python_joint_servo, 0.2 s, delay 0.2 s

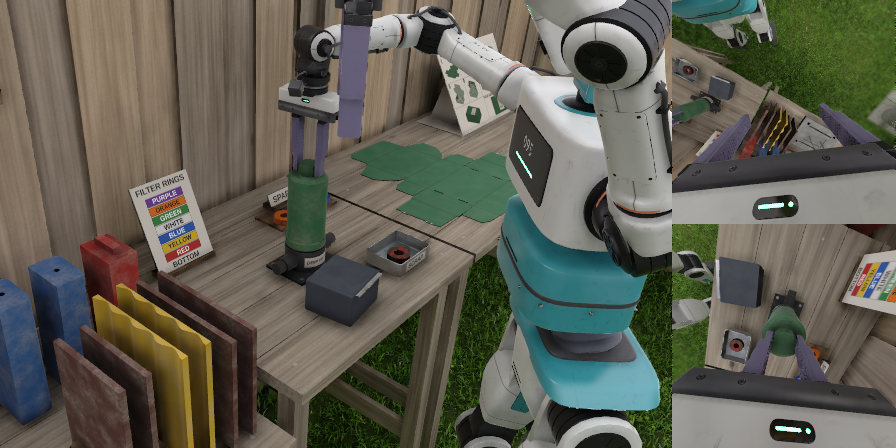R joints 114 49 -110 90 -75 89 -23, 500 -294 247, 0 0 -100, 88 -48 0, 41. L joints 154 17 -138 50 -33 115 -160, 448 240 573, 0 0 -100, 0 100 0, 128. Torso joints 400. Base. Camera 477 962 822, -3 -87 -49, -100 0 6
right.servo_j([1.987, 0.853, -1.914, 1.568, -1.305, 1.553, -0.406])
right.gripper.move(0.041)
left.servo_j([2.686, 0.296, -2.412, 0.877, -0.572, 2.015, -2.799])
left.gripper.move(0.128)
torso.move(0.400)
base.move(0.000, 0.000, 0.000)

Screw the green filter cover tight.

right.servo_j([2.036, 0.849, -1.982, 1.579, -1.276, 1.517, 0.552])
right.gripper.move(0.001)
left.servo_j([2.688, 0.296, -2.412, 0.878, -0.572, 2.016, -2.798])
